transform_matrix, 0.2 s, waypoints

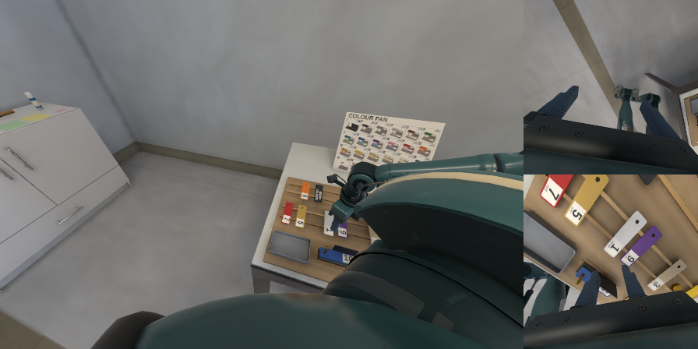R 223 -444 107, 0 0 -100, 5 -100 0, 40. L 405 340 400, 0 0 -100, 0 -100 0, 110. Base. Head -35 41. Camera 99 -48 612, 62 -43 -66, -57 -82 0
right matrix: 0.999 0.045 -0.005 0.223 0.045 -0.999 0.000 -0.444 -0.005 -0.001 -1.000 0.107; gripper: 0.040
left matrix: 1.000 0.000 0.000 0.405 0.000 -1.000 0.000 0.340 0.000 0.000 -1.000 0.400; gripper: 0.110
base: 0.000 0.000 0.000
head: -0.602 0.720

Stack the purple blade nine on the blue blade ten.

right matrix: 0.980 -0.198 -0.005 0.232 -0.198 -0.980 0.002 -0.470 -0.005 -0.001 -1.000 0.100
